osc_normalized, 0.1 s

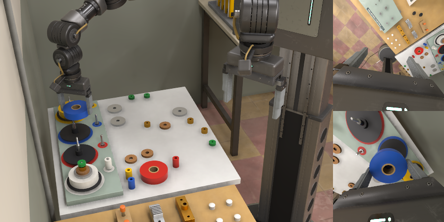R 487 -583 130, -1 1 -100, 35 -94 -1, 91. L 603 142 468, 0 0 -100, 0 -100 0, 110. Base. Camera 1431 542 1041, -66 -51 -54, -60 80 -3

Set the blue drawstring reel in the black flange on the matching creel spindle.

[0.016, -0.024, -0.012, 0.000, 0.000, 0.000, -0.48, 0.000, 0.000, 0.000, 0.000, 0.000, 0.000, -1.00, 0.000, 0.000, 0.000]
